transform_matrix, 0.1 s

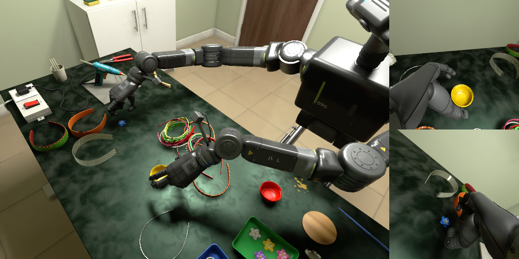R 646 -570 46, 21 0 -98, 98 0 21, 28, tips 16 17 107, 16 76 108, 6 44 74, -10 40 66, -21 39 60. L 686 -237 78, 6 -61 -79, -99 -10 0, 88, tips 15 5 124, 24 -98 125, 6 -99 125, -9 -41 66, -21 -39 60. Camera 899 76 662, -49 -47 -73, -73 68 5
right matrix: 0.000 0.978 0.210 0.646 1.000 -0.001 0.004 -0.570 0.004 0.210 -0.978 0.046; gripper: 0.028; thumb: 0.016 0.017 0.107; index: 0.016 0.076 0.108; middle: 0.006 0.044 0.074; ring: -0.010 0.040 0.066; little: -0.021 0.039 0.060
left matrix: 0.081 -0.995 0.064 0.686 -0.785 -0.103 -0.611 -0.237 0.614 -0.001 -0.789 0.078; gripper: 0.088; thumb: 0.015 0.005 0.124; index: 0.024 -0.098 0.125; middle: 0.006 -0.099 0.125; ring: -0.009 -0.041 0.066; little: -0.021 -0.039 0.060

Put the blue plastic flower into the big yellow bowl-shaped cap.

right matrix: 0.005 0.995 0.103 0.652 1.000 -0.006 0.004 -0.571 0.004 0.103 -0.995 0.030; thumb: 0.016 0.018 0.106; index: 0.016 0.077 0.108; middle: 0.006 0.043 0.074
left matrix: 0.083 -0.994 0.064 0.690 -0.785 -0.105 -0.610 -0.247 0.613 0.000 -0.790 0.059; index: 0.024 -0.097 0.125; middle: 0.006 -0.098 0.125; little: -0.022 -0.039 0.060
